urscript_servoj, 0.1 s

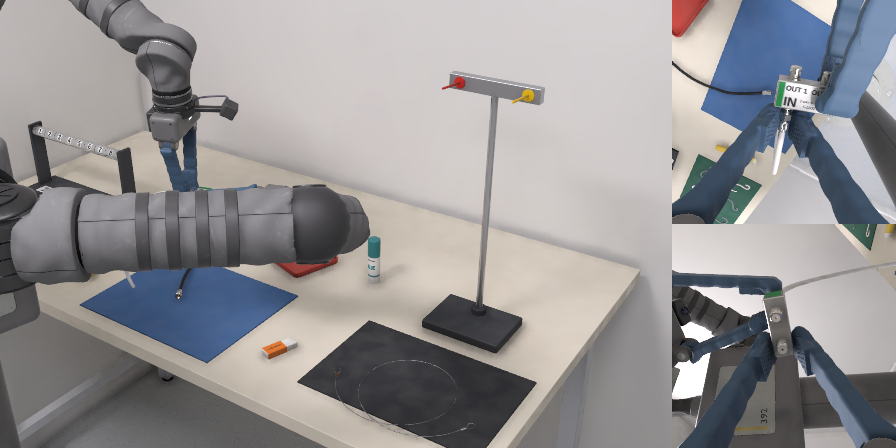R joints 91 39 -119 87 -17 91 119, 433 -46 251, -53 85 0, 7 5 -100, 16. L joints 133 9 -122 107 -78 75 -1, 444 7 261, 8 7 -99, -83 -54 -11, 10. Camera -255 -1172 886, 59 67 -46, 74 -67 -1
servoj([1.5916, 0.6892, -2.0684, 1.5271, -0.3011, 1.5895, 2.0831]) # right
rq_move(221) # right
servoj([2.3200, 0.1627, -2.1323, 1.8627, -1.3618, 1.3164, -0.0128]) # left
rq_move(234) # left

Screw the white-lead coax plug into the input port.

servoj([1.6169, 0.6852, -2.0964, 1.5324, -0.2793, 1.5938, 2.1792]) # right
rq_move(255) # right
servoj([2.3360, 0.1427, -2.1382, 1.8737, -1.3800, 1.3161, 0.0147]) # left
rq_move(255) # left
